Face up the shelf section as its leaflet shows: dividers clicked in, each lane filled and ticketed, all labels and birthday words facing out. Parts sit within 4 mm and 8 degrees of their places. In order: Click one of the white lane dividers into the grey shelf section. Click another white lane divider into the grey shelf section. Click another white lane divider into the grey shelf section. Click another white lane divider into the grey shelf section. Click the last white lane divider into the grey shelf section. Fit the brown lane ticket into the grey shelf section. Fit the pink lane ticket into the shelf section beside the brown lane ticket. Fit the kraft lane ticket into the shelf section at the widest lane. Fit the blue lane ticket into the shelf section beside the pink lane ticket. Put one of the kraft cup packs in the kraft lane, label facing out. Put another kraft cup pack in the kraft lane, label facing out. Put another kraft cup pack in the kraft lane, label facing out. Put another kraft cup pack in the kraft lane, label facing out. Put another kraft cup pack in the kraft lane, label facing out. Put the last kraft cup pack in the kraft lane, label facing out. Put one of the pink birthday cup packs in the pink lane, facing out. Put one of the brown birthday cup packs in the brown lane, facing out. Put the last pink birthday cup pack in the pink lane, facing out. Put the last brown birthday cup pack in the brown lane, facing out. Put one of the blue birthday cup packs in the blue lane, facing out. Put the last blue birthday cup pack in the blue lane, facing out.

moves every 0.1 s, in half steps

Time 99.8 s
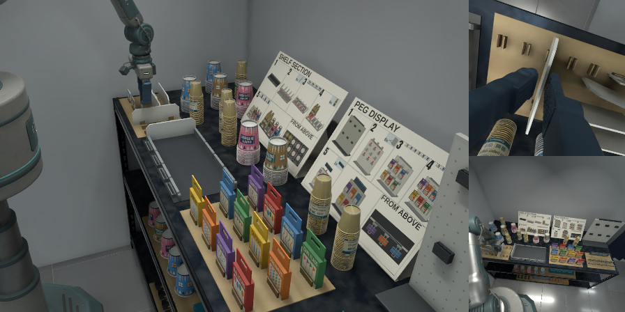C531 R423669625500600499461501592013e387524587

hold
hold
hold
R504506501
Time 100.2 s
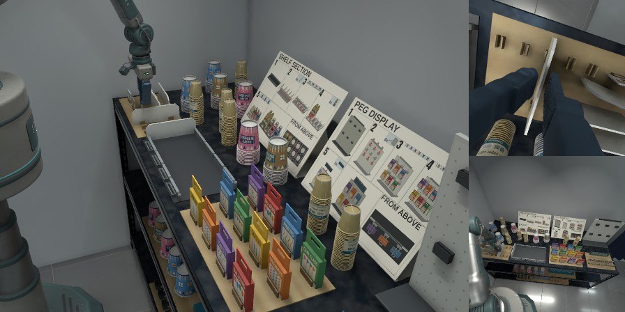C531 R423669625500600500461500592013e387524587

R509518504502498500500
R517536506
R521546507
R518544504
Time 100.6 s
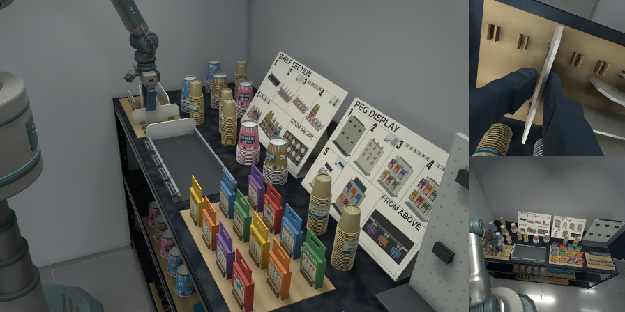C531 R426677627500600500460500592013e390531589

R512532503
R507516498
R504506493
hold
